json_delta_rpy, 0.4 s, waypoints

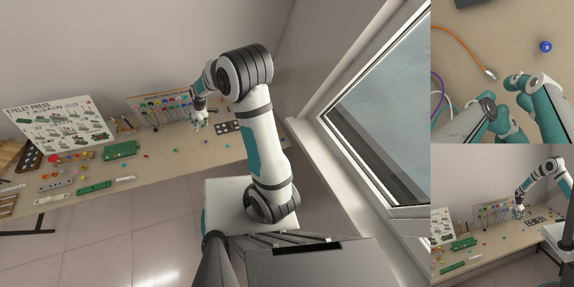R 554 232 108, -2 6 -100, -55 83 6, 37, tips 0 28 100, 16 -5 147, 16 21 147, -15 21 147, -16 -5 147. Base. Camera 8 183 837, 48 -4 -88, -8 -100 0

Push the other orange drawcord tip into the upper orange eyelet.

{"arm": {"position": {"x": 8.6, "y": 16.3, "z": -15.6}, "rotation": {"roll": -2.2, "pitch": -0.2, "yaw": 10.9}, "thumb": {"thumb_x": 0.0, "thumb_y": 0.0, "thumb_z": 0.4}, "index": {"index_x": -0.1, "index_y": 0.0, "index_z": 0.0}, "middle": {"middle_x": 0.0, "middle_y": 0.2, "middle_z": 0.0}, "ring": {"ring_x": 0.1, "ring_y": 0.0, "ring_z": 0.0}, "little": {"little_x": 0.1, "little_y": 0.0, "little_z": 0.0}}, "base": {"forward": 0.0, "left": 0.2, "turn_left": 0.0}}
